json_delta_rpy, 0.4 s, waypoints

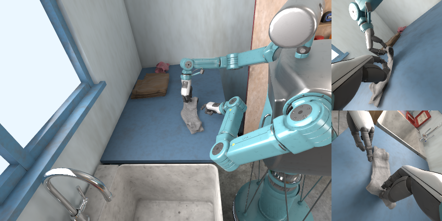R 528 -248 926, -6 -28 -96, 19 94 -29, 5, tips 15 33 126, 22 52 126, 4 53 125. L 394 -142 892, 31 -14 -94, -85 39 -34, 0, tips 33 -78 95, 29 -110 121, 5 -40 64. Base. Camera 248 707 1634, 34 -72 -61, -94 -30 -17

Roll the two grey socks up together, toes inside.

{"right": {"position": {"x": -1.1, "y": -1.5, "z": 7.1}, "rotation": {"roll": -12.8, "pitch": 2.3, "yaw": 0.6}, "grip": 0.00, "thumb": {"thumb_x": 6.0, "thumb_y": 44.6, "thumb_z": -23.2}, "index": {"index_x": -3.4, "index_y": -27.6, "index_z": -15.9}, "middle": {"middle_x": 0.6, "middle_y": -13.9, "middle_z": -7.4}}, "left": {"position": {"x": -0.1, "y": 0.0, "z": 0.0}, "rotation": {"roll": -0.4, "pitch": 0.2, "yaw": -0.4}, "thumb": {"thumb_x": 0.3, "thumb_y": -0.6, "thumb_z": 0.2}, "index": {"index_x": 0.0, "index_y": -0.5, "index_z": 0.7}, "middle": {"middle_x": 0.0, "middle_y": 0.7, "middle_z": 0.7}}, "base": {"forward": 0.1, "left": 0.0, "turn_left": 0.0}}
